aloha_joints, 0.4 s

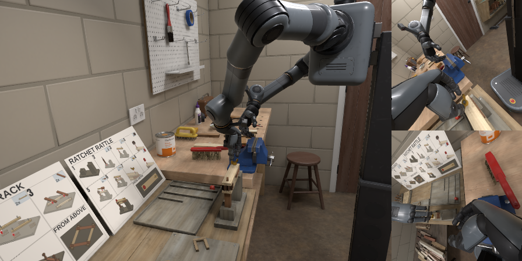R joints 36 54 -71 99 -73 39 -131, 364 31 209, -60 74 -29, 64 23 -73, 23, tips 17 27 123, 25 67 125, 6 67 124, -14 67 121. L joints 51 91 -91 129 103 -26 -58, 356 235 161, 0 2 -100, -9 100 2, 20, tips 17 -29 123, 25 -65 124, 6 -65 125, -13 -40 67. Torso joints 916. Base. Camera -35 1103 538, 52 -81 -28, -85 -53 -5
[0.892, 1.595, -1.594, 2.259, 1.802, -0.449, -1.012, 0.20, 0.017, -0.029, 0.123, 0.025, -0.065, 0.124, 0.006, -0.065, 0.125, -0.013, -0.040, 0.067, 0.620, 0.944, -1.231, 1.733, -1.276, 0.682, -2.291, 0.24, 0.017, 0.027, 0.123, 0.025, 0.067, 0.125, 0.006, 0.067, 0.124, -0.014, 0.067, 0.121, 0.916, 0.000, 0.000, 0.000]

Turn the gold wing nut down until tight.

[0.580, 1.647, -1.484, 2.327, 0.950, -0.225, -0.062, 0.21, 0.017, -0.029, 0.123, 0.025, -0.065, 0.124, 0.006, -0.065, 0.124, -0.013, -0.040, 0.067, 0.620, 0.942, -1.232, 1.731, -1.278, 0.680, -2.291, 0.25, 0.017, 0.028, 0.123, 0.025, 0.067, 0.125, 0.006, 0.067, 0.124, -0.015, 0.068, 0.121, 0.917, 0.000, 0.000, 0.000]
